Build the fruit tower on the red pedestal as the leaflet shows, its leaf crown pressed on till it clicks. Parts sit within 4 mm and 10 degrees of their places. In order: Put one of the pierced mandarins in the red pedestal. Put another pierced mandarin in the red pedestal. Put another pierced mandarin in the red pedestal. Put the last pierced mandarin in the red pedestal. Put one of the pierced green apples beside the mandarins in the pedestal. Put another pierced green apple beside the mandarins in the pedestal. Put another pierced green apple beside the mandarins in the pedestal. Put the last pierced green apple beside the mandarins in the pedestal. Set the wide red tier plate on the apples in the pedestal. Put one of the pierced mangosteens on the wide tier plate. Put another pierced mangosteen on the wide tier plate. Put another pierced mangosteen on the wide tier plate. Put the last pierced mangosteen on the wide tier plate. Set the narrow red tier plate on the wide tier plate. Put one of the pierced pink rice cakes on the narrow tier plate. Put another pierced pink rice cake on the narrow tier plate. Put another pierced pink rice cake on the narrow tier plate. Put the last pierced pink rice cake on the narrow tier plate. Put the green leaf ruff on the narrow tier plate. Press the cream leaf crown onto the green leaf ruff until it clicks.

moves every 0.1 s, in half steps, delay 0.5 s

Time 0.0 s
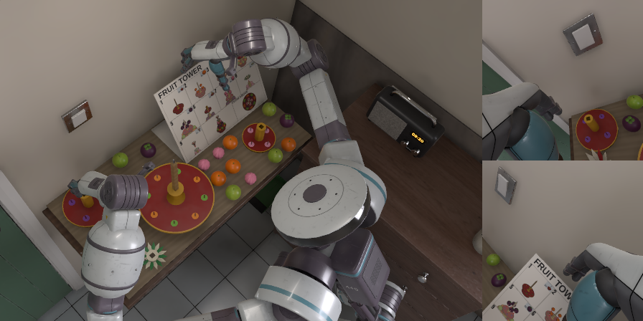C561 R500805489500600501412500547119t521487652i530630654m506630655e589828530 L433821391500600500588500453119t521514652i530370654m506370654e445841293

hold
Re506494501
R500502500 L500502500
Re508494501 Le502496496
Re510494500 Le505494493
R500500500e513490500 Le507492492
Re516490500 L500502500e507492489
Re516490500 Le507490489
Re516488500 Le509488488
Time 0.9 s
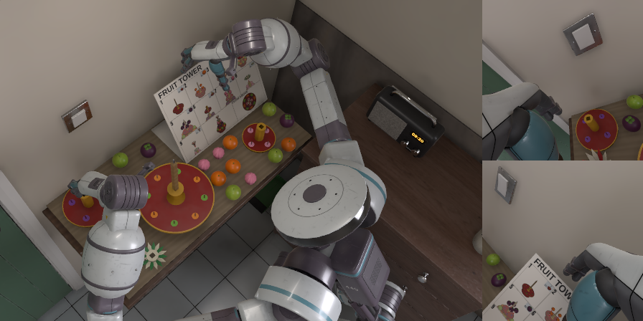C561 R500805489500600501412500547119t521487652i530630654m506630655e590827530 L433821391500600500588500453119t521514652i530370654m506370654e445841292

Re518486501 Le509486485
R500502500e520484500 Le510486484
Re523482500 L500502500e510484484
Re523480500 Le510484484
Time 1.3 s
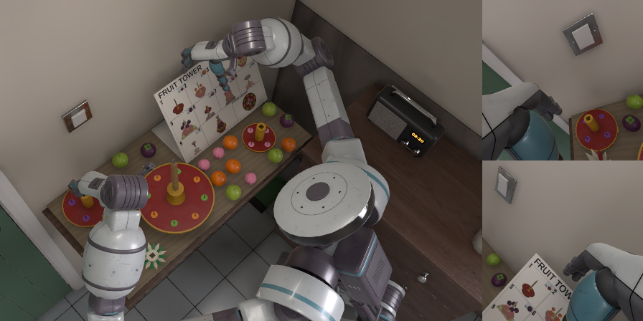C561 R500805489500600501412500547119t521487652i530630654m506630655e593825530 L433821391500600500588500453119t521514652i530370654m506370654e447839290

Re520482500 Le512484486
Re522480498 Le512482483
Re523478500 Le512480483
Re522480498 Le510482484
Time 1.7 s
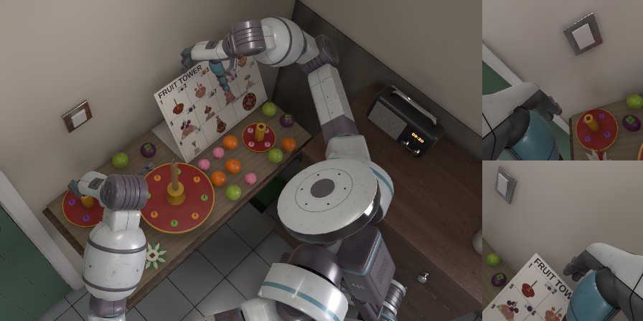C561 R500805489500600501412500547119t521487652i530630654m506630655e597822530 L433821391499600500588500453119t521514652i530370654m506370654e449835287

Re520480500 Le512482486
Re522478498 Le512480486
Re522476498 Le513480484
Re523474497 Le513478484
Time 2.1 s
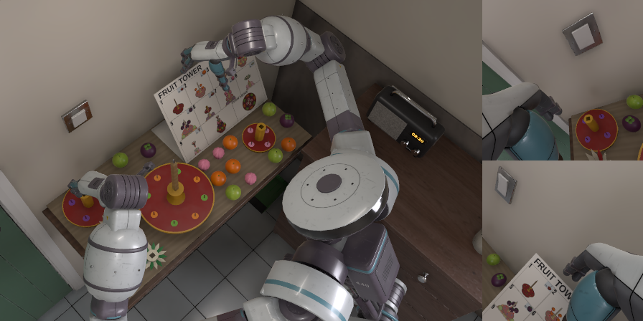C561 R500805489500600501412500547119t521487652i530630654m506630655e601817530 L433821391500600500588500453119t521514652i530370654m506370654e451832284

Re523472497 Le515476483
Re525472496 L499502498e515474483
Re525470496 Le515474483
Re523470497 Le516474485
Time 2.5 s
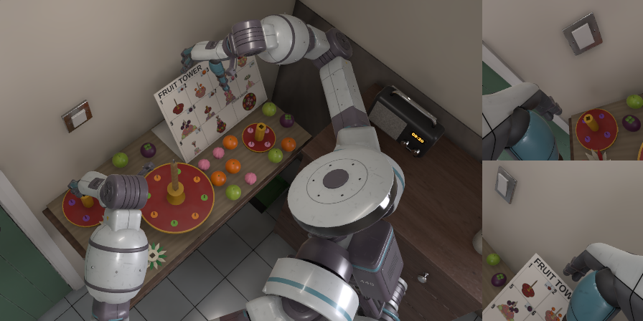C561 R500805489500600501412500547119t521487652i530630654m506630655e605813529 L433822391500600500588500453119t521514652i530370654m506370654e454827281

Re523470494 Le516472485
Re526466495 Le518468484
Re526464495 L500500500e518466484
R502500499e521468494 L500498500e516470485
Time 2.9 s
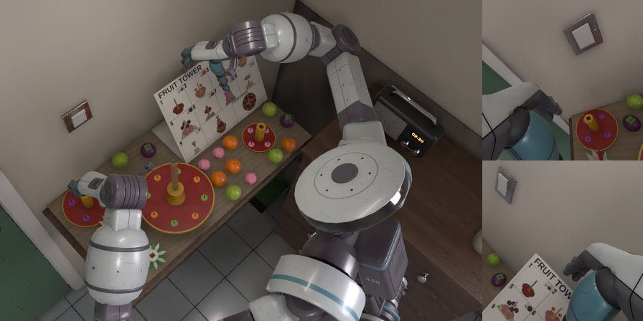C561 R500805489500600501412500547119t521487652i530630654m506630655e610807529 L433822391500600500588500453119t521514652i530370654m506370654e457822278

R502498499e516476495 Le514478489
Re513482494 L500500500e511482491
Le508484494
L500496500
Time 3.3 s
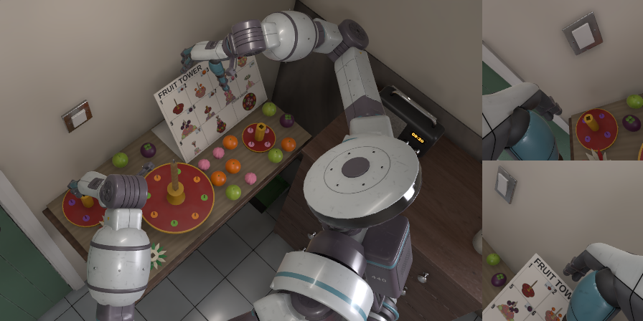C561 R500805489500600501412500547119t521487652i530630654m506630655e615799528 L433821391500600500588500453119t521514652i530370654m506370654e460816274

R501496502e506488498 Le503492498
hold
R500494500
hold
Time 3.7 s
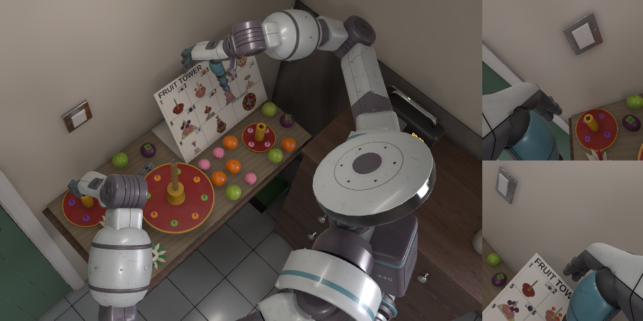C561 R500805489500600501412500547119t521487652i530630654m506630655e618795527 L433821391500600500588500453119t521514652i530370654m506370654e463811272

hold
hold
hold
B499501498
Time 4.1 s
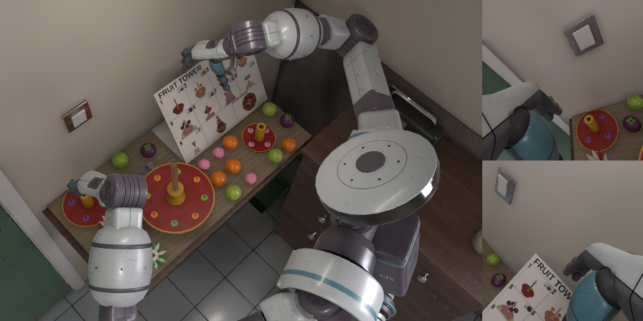C561 R500805489500600501412500547119t521487652i530630654m506630655e619794527 L433821391500600500588500453119t521514652i530370654m506370654e463810272

B495506494
B489512487
R502496496500500500500 B483519480
R504494492 B478525474
B474529469
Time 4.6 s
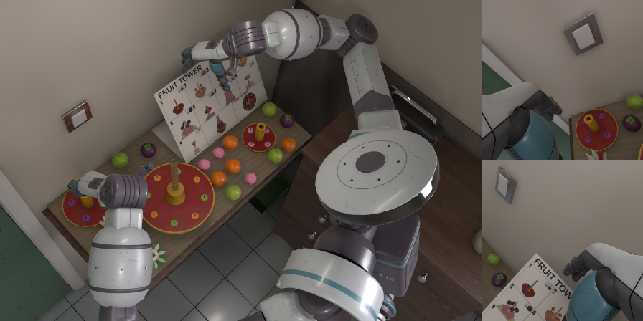C561 R500805489500600501412500547119t521487652i530630654m506630655e619794526 L433821391500600500588500453119t521514652i530370654m506370654e463810272

B471533465
B469536463
B468537462
B468536461
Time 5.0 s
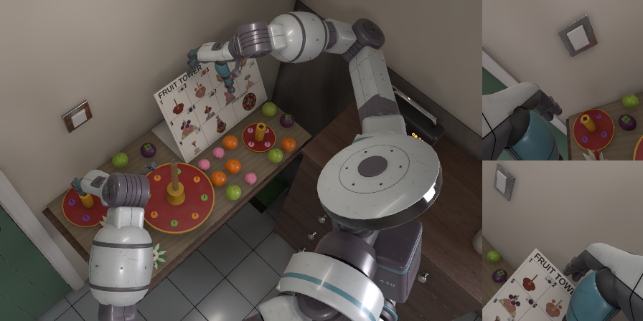C561 R507805487501600500414500551119t521487652i530630654m506630655e631794516 L437821392500600499586500449119t521514652i530370654m506370654e461810271

B469535462
B471533465
B474529469
B478524474
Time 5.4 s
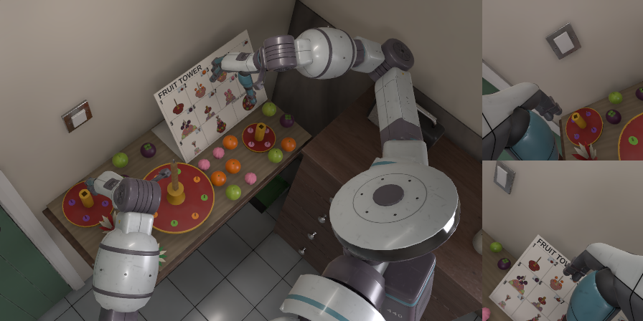C561 R526805478500600501419500559119t521487652i530630654m506630655e652794494 L446821391500600500580500440119t521514652i530370654m506370654e457810268

B483519480
B489513487
B495506493
hold
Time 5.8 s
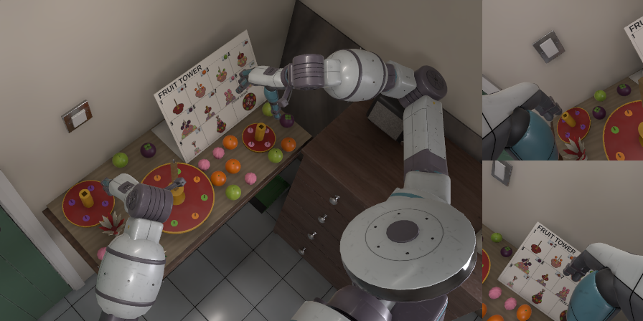C561 R542804467500600501426500567119t521487652i530630654m506630655e667794475 L454821389500600500574500433119t521514652i530370654m506370654e454810266

hold
hold
hold
hold
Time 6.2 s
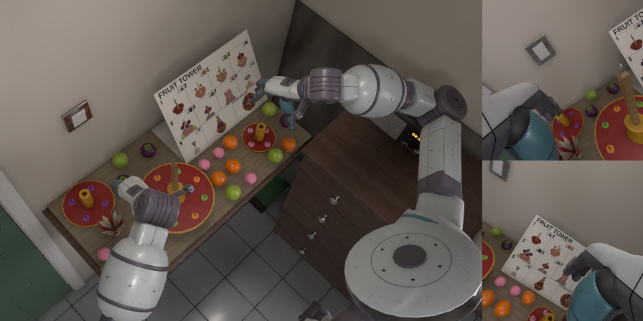C561 R552804460500600501430499571119t521487652i530630654m506630655e677794460 L459821387499600500570500428119t521514652i530370654m506370654e451810265

hold
hold
hold
L507494522500504500500t500498501i500502501m500502500
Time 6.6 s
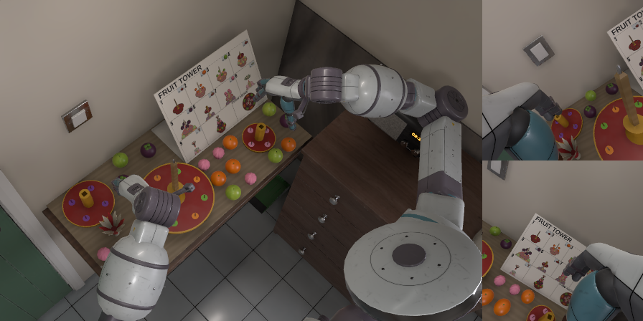C561 R553805461501600501430500572119t521487652i530630654m506630655e678794460 L459821388500600500569500428119t521514652i530370654m506370654e451810265

L516486544500510500500t500495501i500506501m500506500
L530484573500518500500t500492501i500508501m500509500
L546486593500524500500t500490501i500509500m500510500
L562496604500526500500t500490500i500509500m500510500e509502602
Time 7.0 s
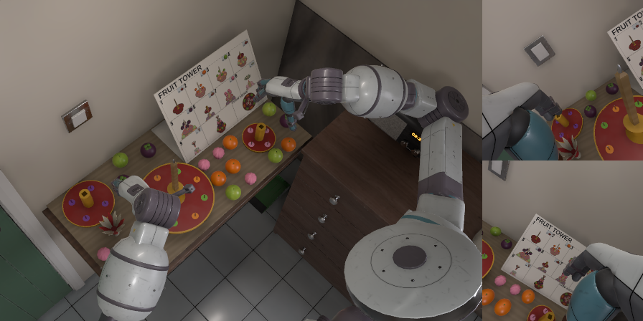C561 R553805460501600501430500572119t521487652i530630654m506630655e678794459 L459821387500600500569500428119t521514652i530370654m506370654e451810265

L571508606500526500500t500490500i500510500m500511500e514504598
L579524598502526501500t500490500i500510500m500511500e518514592
L584538590503528499500t500489500i500510500m500511500e523524580
L586552580503528499500t500489500i500510500m500510500e527532571
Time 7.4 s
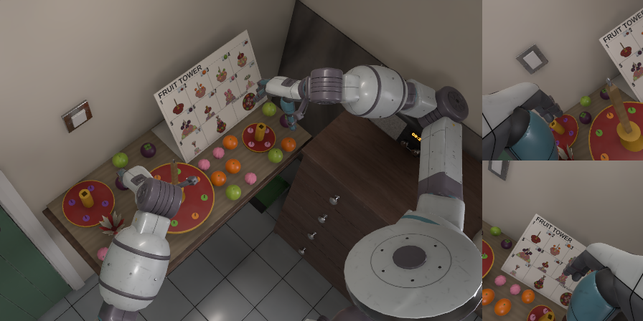C561 R553805460501600501430500572119t521487652i530630654m506630655e677794459 L464818399500600500562500422108t522506653i530379655m506378654e451811280

L587560571503526499500t500493500i500504500m500502500e529534561
L585576560503526499500t500502500i500499500m500501500
L584586551503528499500t500501500i500502500m500502500
L578596542501528498500t500499500i500501500m500501500
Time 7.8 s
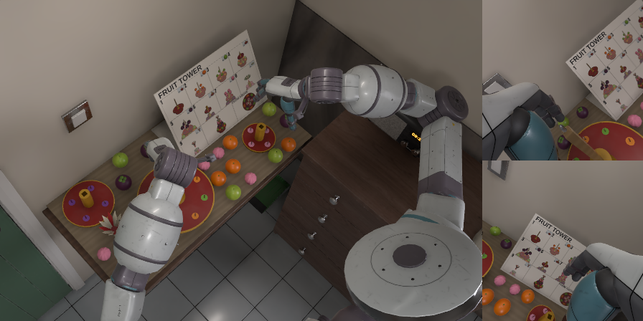C561 R553805461501600501430500572119t521487652i530630654m506630655e677794459 L477820418500600499548499412084t522495653i530390655m506390654e454812296

L571604533501526498500t500484499i500510499m500504499
L559608523503526499500t500499500i500501500m500501500e526550505
L548608515503526499500t500498500i500502500m500502500
L527592506501520498500t500505500i500497500m500500501
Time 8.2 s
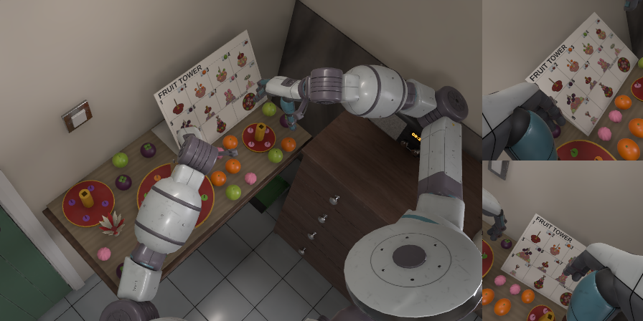C561 R553805460501600501430500572119t521487652i530630654m506630655e677794459 L497835435500600499527500404069t522487653i530397655m506397654e461821312

L514572500501512498500
L503538499501506498500
Lt500501500
hold
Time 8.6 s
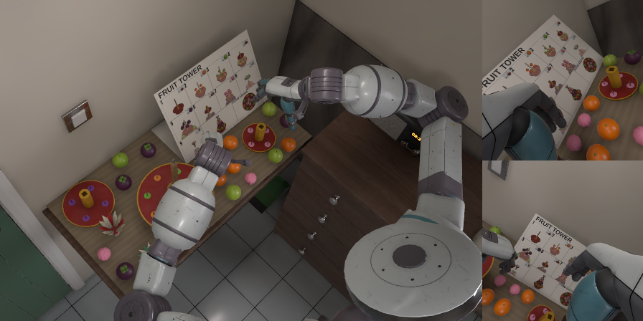C561 R553805460501600501430500572119t521487652i530630654m506630655e678794459 L512857442500600499507499400059t522480653i530402655m506400654e467832315

hold
L503520499
L506542502
L506554502
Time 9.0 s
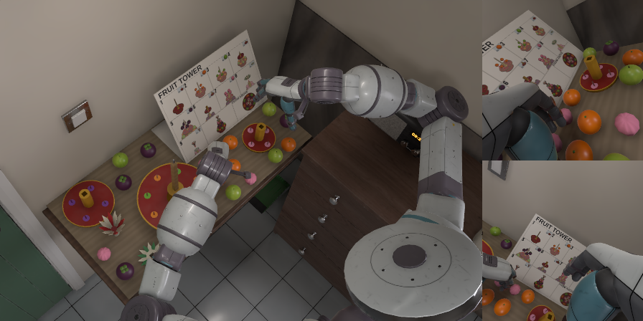C561 R553805460501600501430500572119t521487652i530630654m506630655e678794459 L515869442500600499499499400062t522483653i530401654m506400655e469836313

L502550501e507518493
L500542500
L500530500
L501516498
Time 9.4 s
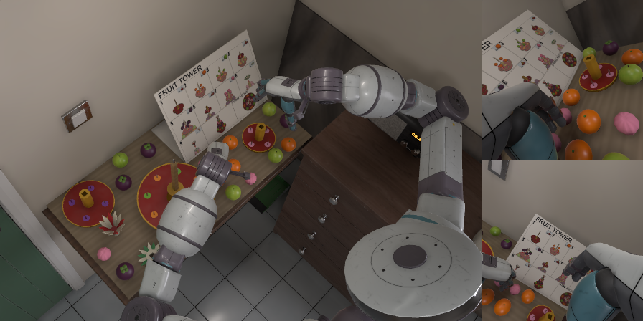C561 R553805460500600501430500572119t521487652i530630654m506630655e678794459 L515870442501600500499500400062t521483653i530401654m506400655e469837313

hold
hold
hold
Re503492499
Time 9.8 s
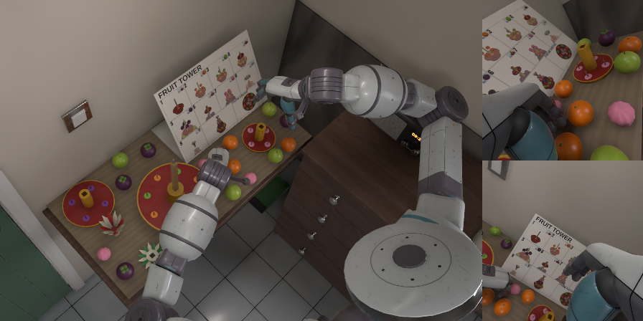C561 R553805460501600501430500572119t521487652i530630654m506630655e678794459 L516881442501600499499499400062t521483653i530401654m506400655e471842311

Re510476499
Re516464498
Re518464498
Re517462497
Re517466497
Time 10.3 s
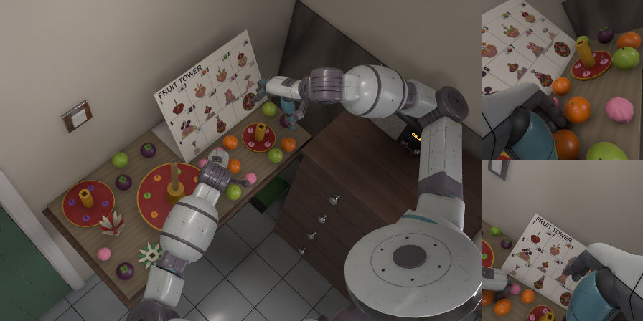C561 R553805460501600501430500572119t521487652i530630654m506630655e678793459 L516883442501600500499500400062t521483653i530401654m506400655e472842311

Re512466496
R500502500e512468496
R500500500499500502500e513466494
Re513468494
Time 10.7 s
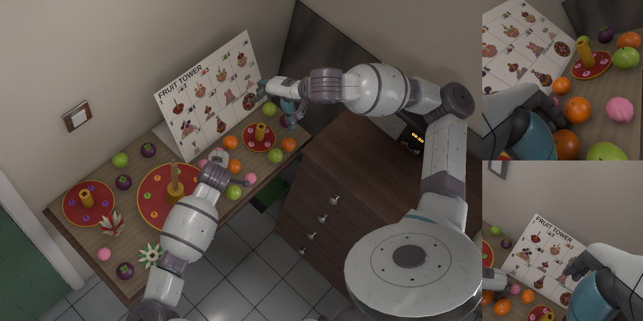C561 R552805460501600501430500572119t521487652i530630654m506630655e680788459 L516883442501600500499500400062t521483653i530401654m506400655e472842311

Re511468495
Re511468495
Re511472495
R500498500e509468494
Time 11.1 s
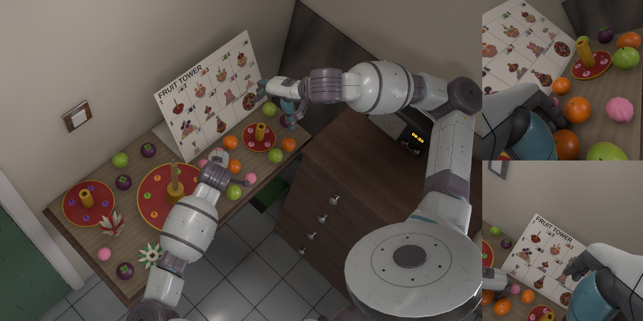C561 R552805460501600501430500571119t521487652i530630654m506630655e683779458 L516883442501600500499500400062t521483653i530401654m506400655e472842311

Re509468494
Re506472494
Re506470494
Re506470494
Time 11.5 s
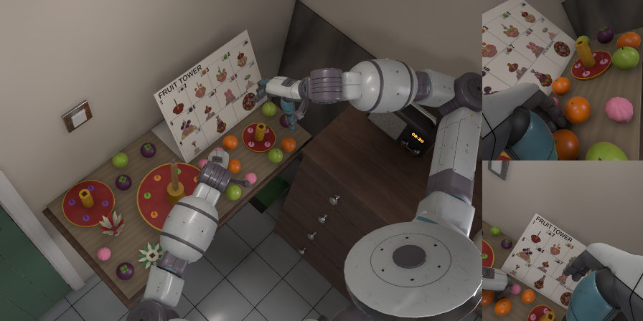C561 R553805460501600501430500571119t521487652i530630654m506630655e685774457 L516883442501600500499500400062t522483653i530401654m506400655e472843311

R501502498497502501500e504470493 Le500498500
Re506468492
R500500500500500500500e506468492
R498498499e503468492
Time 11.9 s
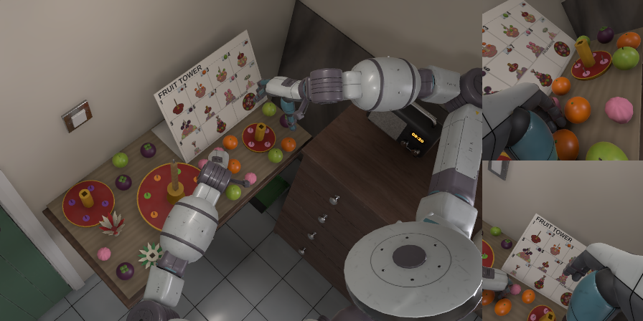C561 R553805460501600501430499571119t521487652i530630654m506630655e687765456 L516882442501600500499500400062t521483653i530401654m506400655e472842311

Re503470492
Re501466491
R500502500e502462489
Re502464489
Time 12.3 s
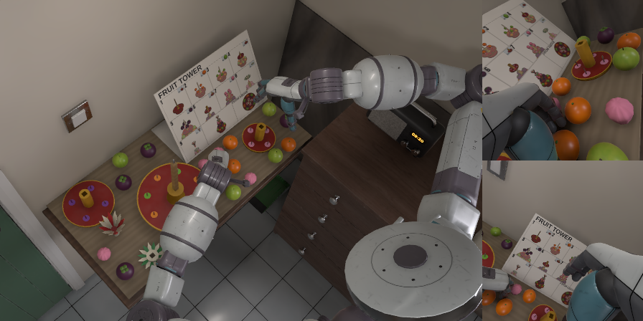C561 R553805460501600500430500572119t521487652i530630654m506630655e688759454 L516883442501600500499500400062t522483653i530401654m506400655e471842311

Re502466489
hold
hold
hold
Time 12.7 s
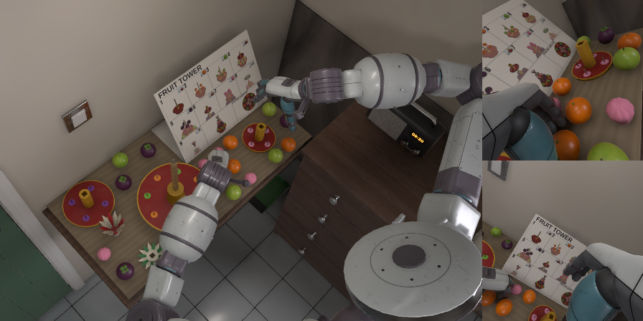C561 R553805460501600501430500572119t521487652i530630654m506630655e688751452 L516883442501600500499500400062t521483653i530401654m506400655e471842311

hold
hold
Rt500501500i500499500m500499500 Lt500499500i500501500m500501499
Rt500504501i500496501m500496500 Lt500496500i500504500m500505499
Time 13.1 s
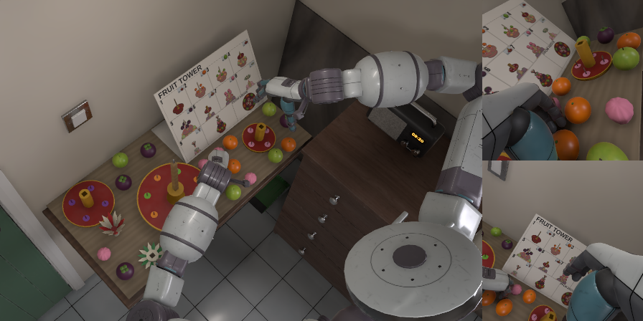C561 R553805460501600501430500572119t521487652i530630654m506630655e688747451 L516882442501600500499500400062t521483653i530401654m506400655e471842311

Rt500507501i500493501m500493500 Lt500492500i500507500m500508500
Rt500509501i500491501m500490500 Lt500490500i500510500m500510500
Rt500510500i500491500m500490500 Lt500499500i500501500m500499500
Rt500510500i500491500m500489500 Lt500495499i500503499m500500499
Rt500510500i500490500m500490500 Lt501488498i500507499m500502499
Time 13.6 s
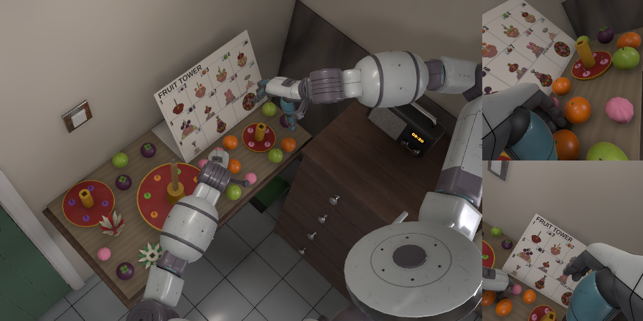C561 R553805460501600501430500572119t521487652i530629654m506630654e688747451 L516883442501600500499500400062t521483653i530401654m506401655e471842311

Rt500510500i500490500m500489500 Lt501483497i500511498m500506499
Rt500511500i500490500m500489500
Rt500501500i500501500m500499500 Lt501484497i500512498m500506499
Rt500506500i500498500m500499500
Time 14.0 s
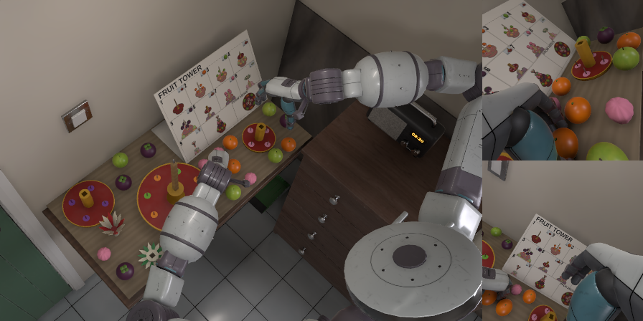C561 R553805460501600501430500572097t522499653i530616655m506617654e688747451 L516883442501600500499500400050t522477653i530407655m506407654e471842311

Rt500501500m500498500
Rt500504500m500495500
Rt500503500i500496500m500496500
Rt500505500i500497500m500499500
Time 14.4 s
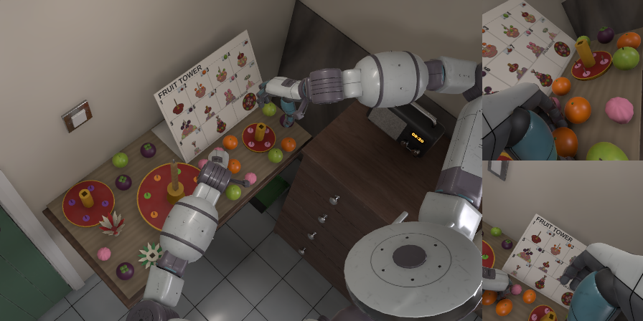C561 R553805460501600501430500572072t522512653i530604655m506604654e688747451 L516883442501600500499500400045t522474653i530408654m506409654e471842311

Rt500499500i500500499
Rt500499500i500500499m500499500
R507516504500506500500t500499500i500499500e498514503 L500486500
R515540510502516497500e499536512 L500466500
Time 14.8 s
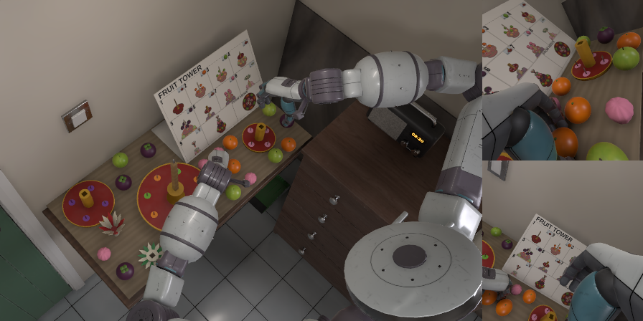C561 R553805460501600501430500572068t522514653i530603655m506602655e688747451 L516883442501600500499500400045t522475653i530409654m506409654e471842311

R525568519503526495500e494550516 L498438503
R532586524504532493500e493544514 L495416504500502500500
R537598527504534493500e491532511 L490398508500504500500
R542612531504538491500e482528512 L478384512499504502500
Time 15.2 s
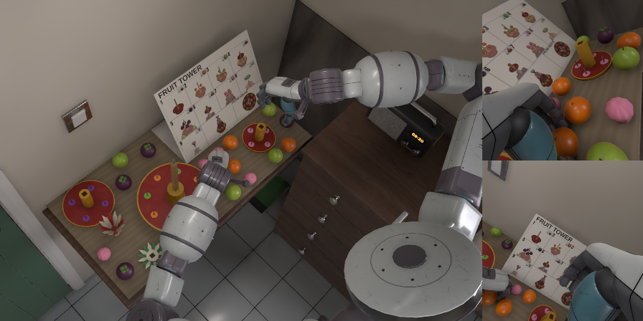C561 R553806461501600501431500573065t522516653i530601654m506600655e688748451 L516882442501600500499500400045t522475653i530409654m506409654e471842311

R547624534505540489500e478528514 L462380518500506500500
R548628537505542489500e472528517 L439384522500506500500
R548626537503542488500e464530517 L416404521498506499500
R544622535503542488500e461528519 L393428515498506499500
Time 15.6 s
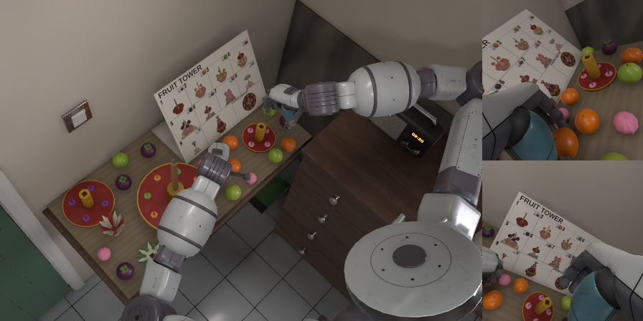C561 R559822466505600503449500586064t522516653i530600655m506600655e687757454 L515865443500600500498500400045t522475653i530409654m506409654e468834314

R538610530502538489500e459538518 L377458500500506500500
R528586523501532491500e466544515 L372488479503504499500
R517558514502522494500e476536510 L380516460501504498500
R508524506502510497500e485518504 L394536446500506500500
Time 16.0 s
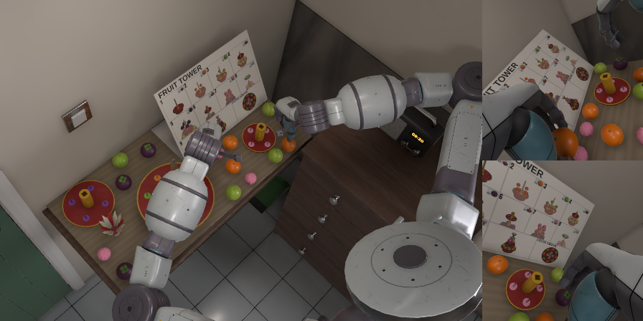C561 R570849473513599503477500597064t522516653i530600655m506600655e682764457 L503842447500600500493500400045t522475653i530409654m506409654e464820318

L418550443502506501500
L450558457500504500500
L477544477
L493524496
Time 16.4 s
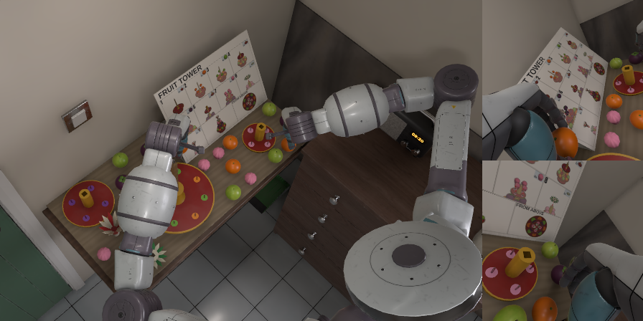C561 R576867478518598499500501600064t522516653i530600655m506600655e675772460 L477838444501600500489500401045t522475653i530409654m506409654e459816311

L500508500499500502500
hold
hold
hold
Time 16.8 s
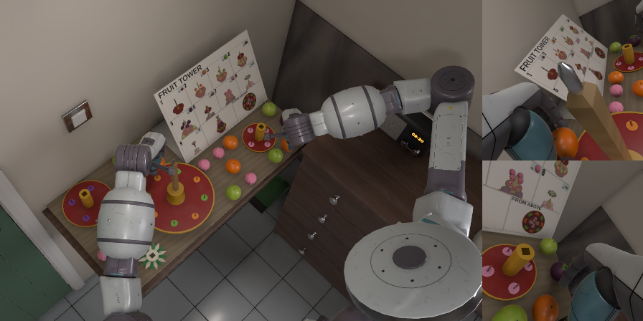C561 R576868478519598500501500600064t522516653i530600655m506600655e675772460 L464848435501600500486500401045t522475653i530409654m506409654e458821300

R499520502 L501518496
R498540506 L502536494
R499554504 L503544495
R499548504500502500500 L501536498
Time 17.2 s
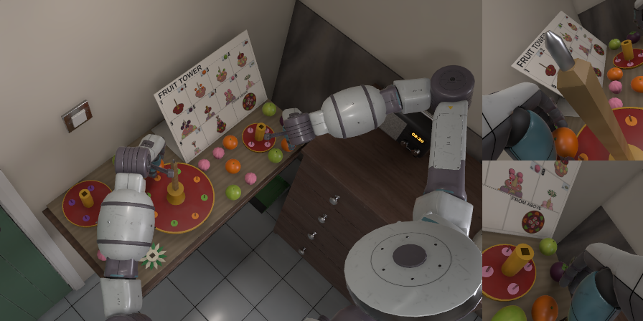C561 R576868478519598500501500600064t522516653i530600655m506600655e675772461 L464849435500600500486500401045t522475653i530409654m506409654e458821300

R502540501 L501534498
R500528500 L498534499
R501514498 L500530500
R500504500 L500528500
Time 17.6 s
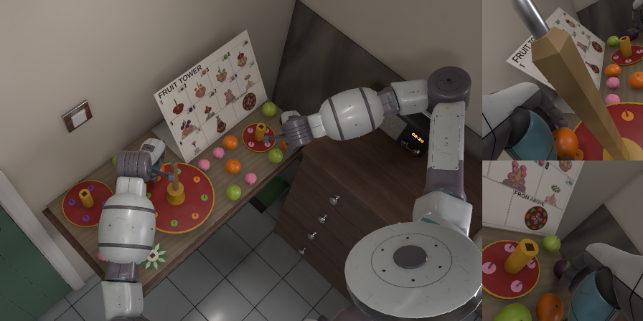C561 R576875479519598500501500600064t522516653i530600655m506600655e673775461 L465855434500600500486500401045t522475653i530409654m506409654e458824298

L500516500
hold
hold
Rt500501500i500498500m500498500 Lt501487498i499509499m500504499
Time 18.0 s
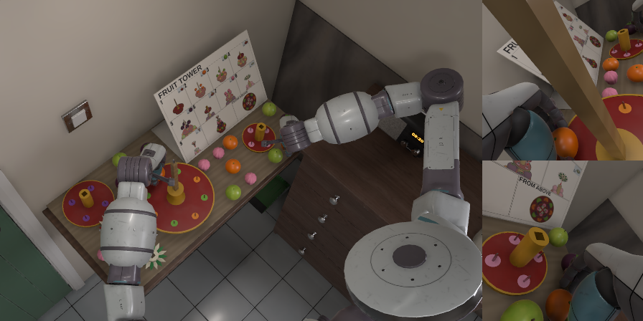C561 R576881479519598499502500600064t522516653i530600655m506600655e671777462 L464862434500600500486500401045t522475653i530409654m506409654e459827298

Rt500505500i500495500m500495500 Lt500496500i500503500m500501500
Rt500508500i500492500m500492500 Lt500501500i500499500m500499500
Rt500511500i500490500m500490500
Rt500509500i500495500m500495500 Li500499500m500499500
Rt500499500i500499500m500499500 Lt500501500i500499500m500499500
Rt500505499i500495499m500499499 Lt500503500i500497500m500497500
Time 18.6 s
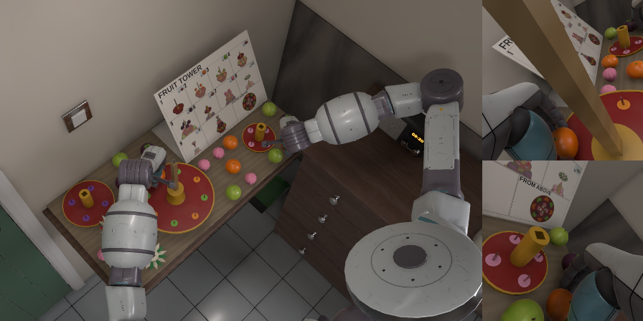C561 R576881479519598500502500600062t522516653i530599655m506599655e671777462 L465864434500600500486500401045t522475653i530409654m506410654e460828297

Rt501512498i500490498m500497499 Lt500504500i500497500m500496500
Rt501518497i500488498m500495499 Lm500498500
Rm500495499 Lt500501500m500499500
R500496500t502518497i500486498m500494499 L500496500
